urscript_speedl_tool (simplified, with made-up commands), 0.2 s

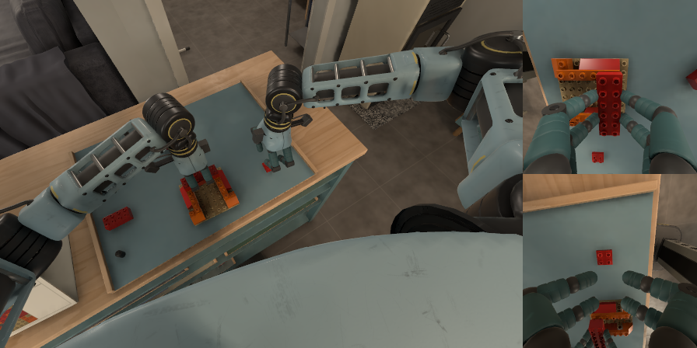R 21 530 321, -10 99 -4, 41 0 -91, 27, tips 19 -21 109, 19 22 109, -19 21 109, -19 -21 109. L -161 544 271, 0 100 -1, -47 1 88, 25, tips 18 20 130, 19 -21 130, -19 -21 131, -19 20 130. Base. Head -19 63. Camera 1446, 0 89 45, 100 0 0

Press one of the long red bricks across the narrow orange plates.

right: speedl(in_tool([0.000, 0.000, 0.000, 0.00, 0.00, 0.00]), a=5)
right: rq_move(195)
right: set_thumb([0.000, 0.000, 0.000])
right: set_index([0.000, 0.000, 0.000])
right: set_middle([0.000, 0.000, 0.000])
right: set_ring([0.000, 0.000, 0.000])
left: speedl(in_tool([0.001, 0.000, 0.012, 0.00, 0.00, 0.00]), a=5)
left: rq_move(232)
left: set_thumb([0.000, 0.000, 0.000])
left: set_index([0.000, 0.000, 0.000])
left: set_middle([0.000, 0.000, 0.000])
left: set_ring([0.000, 0.000, 0.000])
set_base([0.000, 0.000, 0.00])
set_head([0.00, 0.00])
